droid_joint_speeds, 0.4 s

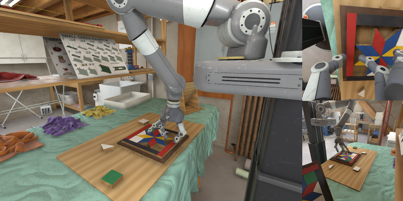R joints -27 68 -30 143 125 46 -135, 316 -59 868, 6 -2 -100, 99 -9 6, 34, tips 0 -30 176, 30 117 163, 0 28 179, -30 115 165. Torso joints 970. Base. Camera 37 599 1259, 50 -83 -26, -86 -51 -2

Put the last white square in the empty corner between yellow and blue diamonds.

[0.43, -0.23, -0.04, -0.40, -0.68, -0.45, 0.56, 0.58, 0.000, -0.016, -0.002, 0.000, 0.006, -0.004, 0.000, 0.019, -0.002, 0.000, 0.017, -0.015, -0.005, 0.000, 0.000, 0.000]
